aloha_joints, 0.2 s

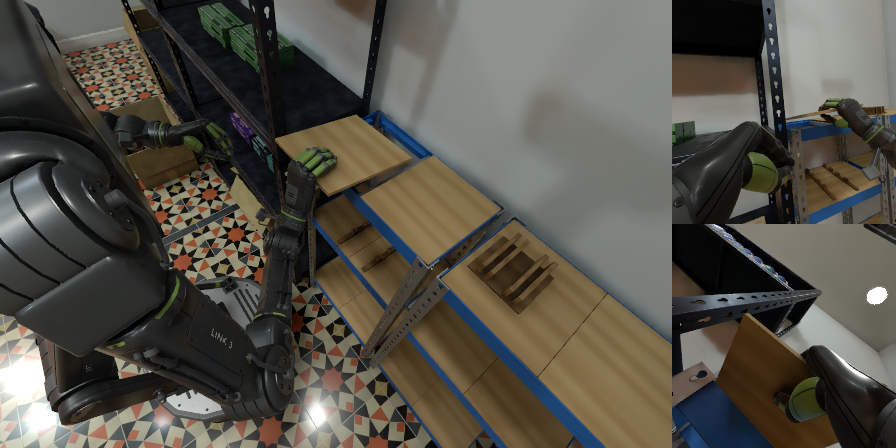R joints 11 28 -60 95 52 60 -59, 444 -46 351, 98 18 8, -13 29 95, 2, tips 16 37 123, 20 56 123, 4 52 124, -12 50 120, -27 53 108. L joints -47 43 -8 129 18 12 37, 283 153 286, 45 -67 -59, -79 1 -61, 0, tips 15 -42 123, 22 -51 125, 4 -49 125, -12 -51 122, -28 -53 110. Torso joints 466. Base. Camera 140 -452 828, 37 42 -83, 80 -60 5
[-0.821, 0.756, -0.135, 2.252, 0.311, 0.202, 0.641, 0.00, 0.015, -0.042, 0.123, 0.022, -0.051, 0.125, 0.004, -0.049, 0.125, -0.012, -0.051, 0.122, -0.028, -0.053, 0.110, 0.189, 0.492, -1.050, 1.661, 0.904, 1.050, -1.030, 0.02, 0.016, 0.037, 0.123, 0.020, 0.056, 0.123, 0.004, 0.052, 0.124, -0.012, 0.050, 0.120, -0.027, 0.053, 0.108, 0.466, 0.000, 0.000, 0.000]

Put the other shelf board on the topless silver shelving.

[-0.821, 0.756, -0.135, 2.252, 0.311, 0.202, 0.641, 0.00, 0.015, -0.044, 0.122, 0.021, -0.048, 0.125, 0.004, -0.049, 0.125, -0.012, -0.051, 0.122, -0.028, -0.053, 0.110, 0.191, 0.508, -1.063, 1.653, 0.911, 1.040, -1.038, 0.00, 0.016, 0.072, 0.104, 0.020, 0.039, 0.115, 0.005, 0.033, 0.111, -0.012, 0.049, 0.119, -0.028, 0.054, 0.108, 0.466, 0.000, 0.000, 0.000]
